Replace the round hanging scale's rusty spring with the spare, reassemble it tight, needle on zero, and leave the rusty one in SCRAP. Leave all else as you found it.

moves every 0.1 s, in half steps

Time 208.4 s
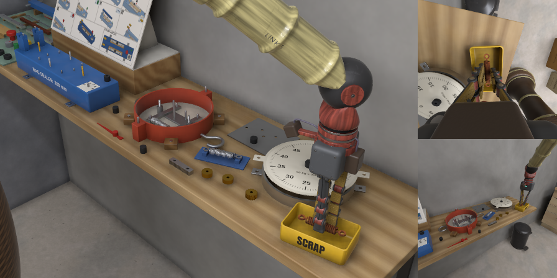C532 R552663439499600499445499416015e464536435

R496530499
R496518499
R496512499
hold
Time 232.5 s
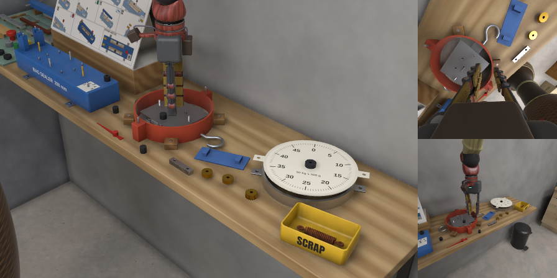C532 R480650527500600501505501400032e423506478

R526496445500390500500
R525498447500390500500
R527496448500392500500
R527496448500392500500
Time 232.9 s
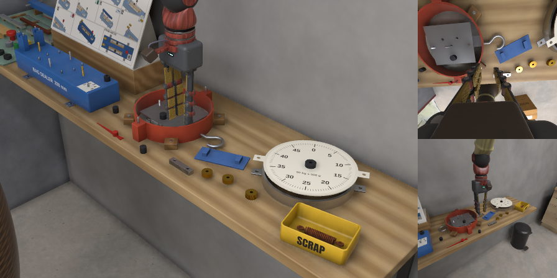C532 R485650516499600501574501432032e426506473

R527496448500390500500
R525498447500390500500
R525498447500392500500
R524500448501392498500
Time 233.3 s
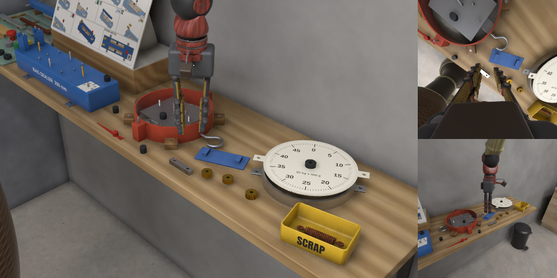C532 R491650505499600500600501503032e429505468

R524504448501390498500
R523510450498390499500
R522518452498394499500
R519532459500410500500
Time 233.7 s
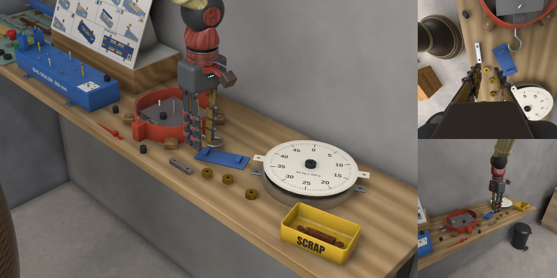C532 R497653495499600500570501572032e433507463

R513542468500428500500
R505540482501458498500
R502526494501482498500
R497512498
